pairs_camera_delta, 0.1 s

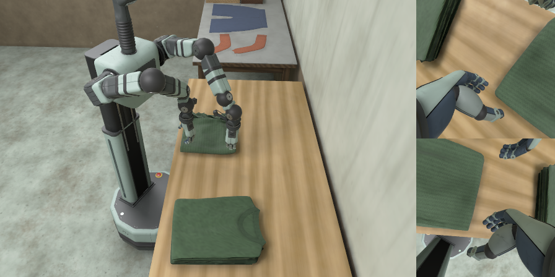R -113 -25 1572, -47 26 84, 57 82 6, 57, tips 13 5 105, 18 74 106, 3 74 105, -10 75 102. L 105 -1 1567, 12 8 99, 11 -99 7, 57, tips 13 -5 105, 17 -74 106, 3 -74 105, -10 -75 102. Base. Camera 1188, -1 -74 -67

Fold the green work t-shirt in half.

R: position x=-1 y=+8 z=+2 rotation rx=+1.2 ry=+5.5 rz=+6.8 grip=+1 thumb thumb_x=+0 thumb_y=+0 thumb_z=+0 index index_x=+0 index_y=+0 index_z=+0 middle middle_x=+0 middle_y=+0 middle_z=+0 ring ring_x=+0 ring_y=+0 ring_z=+0 | L: position x=-3 y=+9 z=+3 rotation rx=+1.8 ry=-0.5 rz=-0.9 grip=+1 thumb thumb_x=+0 thumb_y=+0 thumb_z=+0 index index_x=+0 index_y=+0 index_z=+0 middle middle_x=+0 middle_y=+1 middle_z=+0 ring ring_x=+0 ring_y=+0 ring_z=+0
